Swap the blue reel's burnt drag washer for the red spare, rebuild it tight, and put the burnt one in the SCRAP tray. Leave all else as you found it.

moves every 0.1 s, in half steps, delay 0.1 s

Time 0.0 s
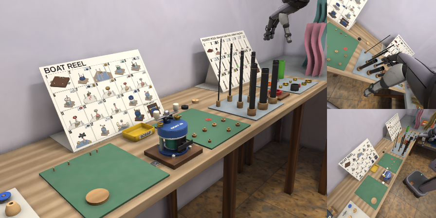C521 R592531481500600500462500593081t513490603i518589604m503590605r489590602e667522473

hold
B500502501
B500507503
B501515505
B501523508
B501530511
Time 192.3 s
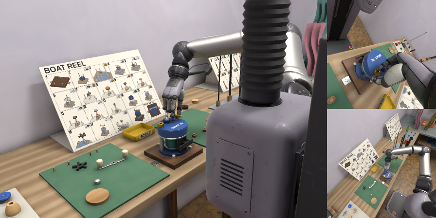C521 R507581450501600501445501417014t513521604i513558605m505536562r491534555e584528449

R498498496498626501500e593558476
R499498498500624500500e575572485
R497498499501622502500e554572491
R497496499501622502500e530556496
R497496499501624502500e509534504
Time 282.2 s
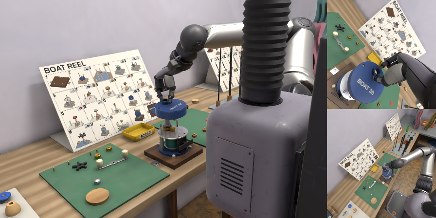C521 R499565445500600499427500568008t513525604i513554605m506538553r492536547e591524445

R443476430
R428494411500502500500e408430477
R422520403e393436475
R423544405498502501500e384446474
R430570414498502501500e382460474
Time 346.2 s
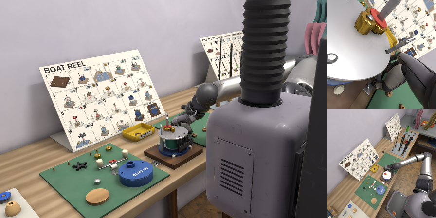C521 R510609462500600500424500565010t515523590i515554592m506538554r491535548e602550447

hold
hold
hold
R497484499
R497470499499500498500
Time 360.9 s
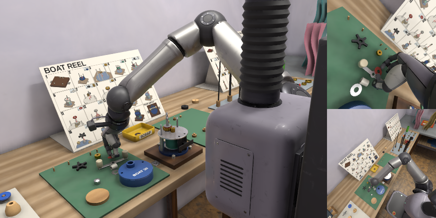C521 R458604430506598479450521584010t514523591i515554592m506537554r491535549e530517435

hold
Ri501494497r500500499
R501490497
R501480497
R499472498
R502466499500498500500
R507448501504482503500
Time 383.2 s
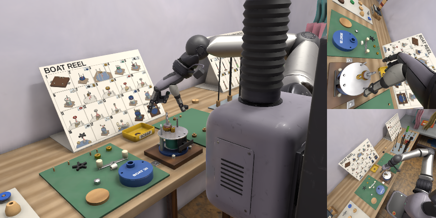C521 R499574445500600500400500507061t513490603i513589604m506537563r491534555e597534447

R440480461514534493500t500513501i500485501
R414486445516542492500t500512500i500488500
R398498435518544491500t500512500i500487500
R392510432518544491500t500513500i500488500e330388442
R389524431518544491500t500511500i500488500e319416430
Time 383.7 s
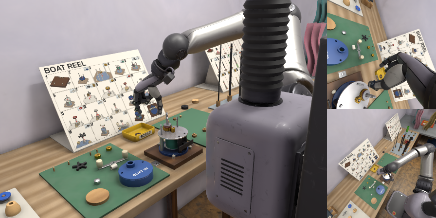C521 R484571436508599510406504533029t513509605i513564605m506537563r491534555e579514443

R391534430516544492500t500510500i500495500e316444420
R397546433517544494500t500509500i500495500e321470411
R408558437519544493500t500501499i501496499m500500499e332496410
R425564448519542493500t500501500i500498500m499500500
R444566461518542491500t500501500i500499500
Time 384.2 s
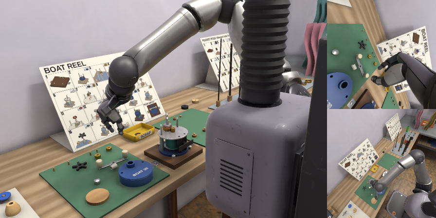C521 R463580422519596518422503563013t513520604i513555605m506537562r491534555e540502425

R463560476514536493500t500507499i500495499m500500499r500500499
R479552486510524497500t500501500i500501500m500499500r500500501
R490540494504510500500t500504499i500496499m500500499r500500499
Rt499500501i499503501m500500501r500500501
Rt500502500i500498500r500500499
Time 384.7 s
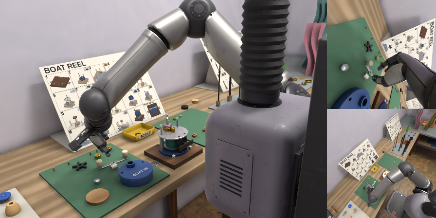C521 R456592418527594521437500577008t513524604i513552605m505536562r491534555e520508413

Rt500499501i500503501r500500501
hold
Rt500499500
hold
hold
R502498499
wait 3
R512510505
R521522510
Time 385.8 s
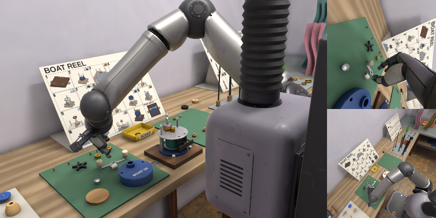C521 R456593418526594521436500577010t513523604i513555606m505537563r491534556e519508413

R522532512
R516534510e494510510
R510532506e489514510
R504528504
R503518501
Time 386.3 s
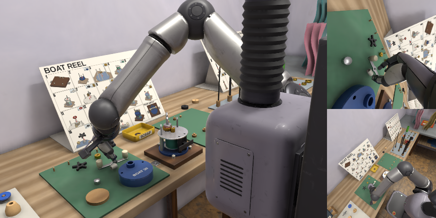C521 R460599420526594521436500577010t513523604i513555606m505537563r491534556e519509414

hold
R502502499
hold
R500500500
hold
R500504500
R500508500
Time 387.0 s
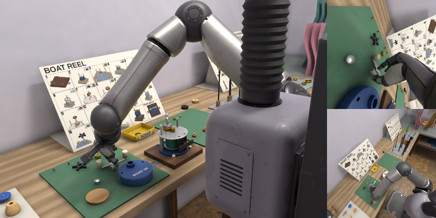C521 R460601420526594521436500577010t513523604i513555606m505537563r491534556e518510414

R500512500
R499512498
R499512498
R499512498
hold
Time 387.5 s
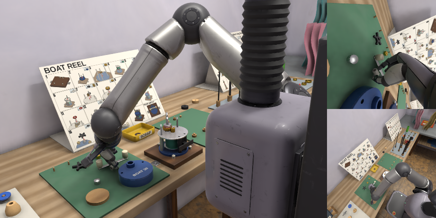C521 R460604420526594521436500577010t513523604i513555606m505537563r491534556e517512414

hold
hold
Rt500504500i500495500
Rt500505500i500494500
Rt500505500i500494500
R502500499i500497499
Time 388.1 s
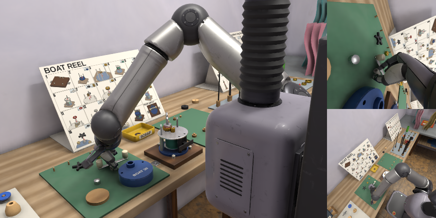C521 R460605420526594521436500577005t513527605i513551606m505537563r491534556e516512414

Rt500504499i501494498m500500499r500500499
Rt501508497i502490496m500500497r500500497
Rt501510497i502489497
Rt501510497m500500497
Rm500500497r500500498
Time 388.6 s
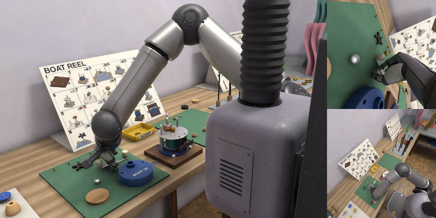C521 R460605420526594521436500577003t513528604i514549605m505537560r491534553e516512414

Rr500500498
Rm500500497r500500498
hold
Rm500500497r500500498
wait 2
R500492500m500500498r500501498
R500484500
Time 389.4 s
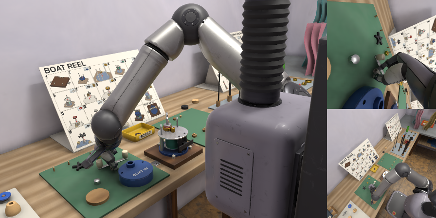C521 R460605420526594521436500577003t513528604i514549606m505537555r491534549e516512414

R500478500
R500476500
R501476497m500501499r500501499
R502474499
R502460504491500509500
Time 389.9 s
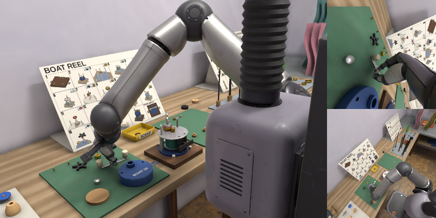C521 R460600420526594521436500577003t513528604i514549606m505538553r491535548e518510414

R505446509483498520500e560472539
R513434516475498526500
R520428526474496529500
R528426537474496529500
R536428549474496529500
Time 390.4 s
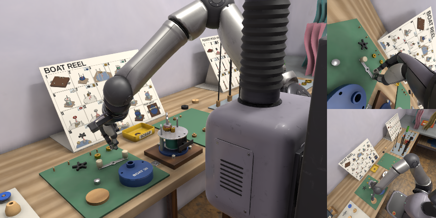C521 R462588423511599508435501576003t513528604i514549606m505538552r491536547e531504422

R546436560472498530500e634506571
R555442569472498530500e642524574
R564452578472498530500e648542571
R568462582474496529500e650560563
R573472586474496529500t502510497e649580555
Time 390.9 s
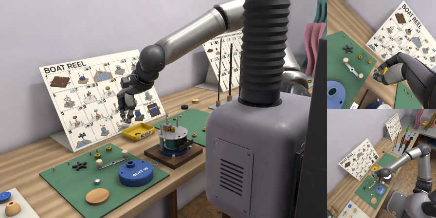C521 R472575437489599487433502574003t513528604i514549606m505538552r491536547e560506437

R575482590474498529500e643598544
R578490593472498530500e635614533
R579500595474498529500e623626521
R580510592474496529500
R579522590473496527500
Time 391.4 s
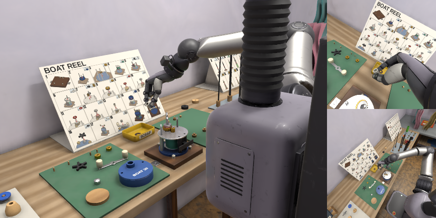C521 R488572457468589467431502572003t514528604i514549606m505538552r491536547e591527446

R577532586473496527500
R574542584474498529500
R568550578474498529500
R562558570474498529500
R555566560474496529500
